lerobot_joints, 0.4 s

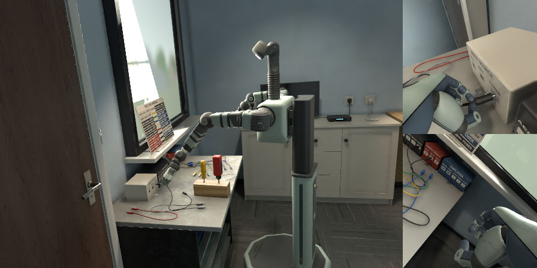R joints 137 81 39 105 47 -5 -72, 478 -382 194, -3 17 -99, 98 17 0, 9, tips 15 24 90, 14 55 92, 5 37 62, -8 34 56. L joints 94 -3 -1 59 43 -14 106, 621 358 43, 54 13 -83, 33 -94 7, 0, tips 13 -31 91, 16 -45 92, 6 -38 53, -8 -36 47. Torso joints 736. Base. Camera -386 1613 739, 48 -84 -25, -88 -47 -8
{"right_j1.pos": 137.5, "right_j2.pos": 81.4, "right_j3.pos": 39.5, "right_j4.pos": 105.4, "right_j5.pos": 46.9, "right_j6.pos": -4.9, "right_j7.pos": -72.0, "right_grip.pos": 12, "right_thumb_x.pos": 14.7, "right_thumb_y.pos": 24.2, "right_thumb_z.pos": 90.3, "right_index_x.pos": 14.4, "right_index_y.pos": 55.2, "right_index_z.pos": 91.9, "right_middle_x.pos": 4.8, "right_middle_y.pos": 37.0, "right_middle_z.pos": 62.4, "right_ring_x.pos": -8.4, "right_ring_y.pos": 33.6, "right_ring_z.pos": 55.6, "left_j1.pos": 93.6, "left_j2.pos": -3.0, "left_j3.pos": -0.9, "left_j4.pos": 59.3, "left_j5.pos": 43.3, "left_j6.pos": -13.8, "left_j7.pos": 106.1, "left_grip.pos": 0, "left_thumb_x.pos": 12.5, "left_thumb_y.pos": -31.0, "left_thumb_z.pos": 90.6, "left_index_x.pos": 15.9, "left_index_y.pos": -44.8, "left_index_z.pos": 91.9, "left_middle_x.pos": 5.8, "left_middle_y.pos": -37.7, "left_middle_z.pos": 52.9, "left_ring_x.pos": -8.5, "left_ring_y.pos": -35.8, "left_ring_z.pos": 47.1, "t1.pos": 736.3, "forward.pos": 0.0, "left.pos": 0.0, "turn_left.pos": 0.0}

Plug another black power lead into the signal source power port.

{"right_j1.pos": 136.7, "right_j2.pos": 80.4, "right_j3.pos": 39.3, "right_j4.pos": 104.7, "right_j5.pos": 46.0, "right_j6.pos": -5.2, "right_j7.pos": -71.7, "right_grip.pos": 12, "right_thumb_x.pos": 14.8, "right_thumb_y.pos": 24.1, "right_thumb_z.pos": 90.3, "right_index_x.pos": 14.3, "right_index_y.pos": 55.2, "right_index_z.pos": 91.6, "right_middle_x.pos": 4.7, "right_middle_y.pos": 37.2, "right_middle_z.pos": 62.5, "right_ring_x.pos": -8.4, "right_ring_y.pos": 33.6, "right_ring_z.pos": 55.8, "left_j1.pos": 91.2, "left_j2.pos": -3.3, "left_j3.pos": -2.5, "left_j4.pos": 52.4, "left_j5.pos": 42.8, "left_j6.pos": -17.3, "left_j7.pos": 103.9, "left_grip.pos": 1, "left_thumb_x.pos": 15.3, "left_thumb_y.pos": -41.2, "left_thumb_z.pos": 84.8, "left_index_x.pos": 17.7, "left_index_y.pos": -34.5, "left_index_z.pos": 85.8, "left_middle_x.pos": 5.7, "left_middle_y.pos": -37.9, "left_middle_z.pos": 53.5, "left_ring_x.pos": -8.5, "left_ring_y.pos": -35.8, "left_ring_z.pos": 47.7, "t1.pos": 736.4, "forward.pos": 0.0, "left.pos": 0.0, "turn_left.pos": 0.0}
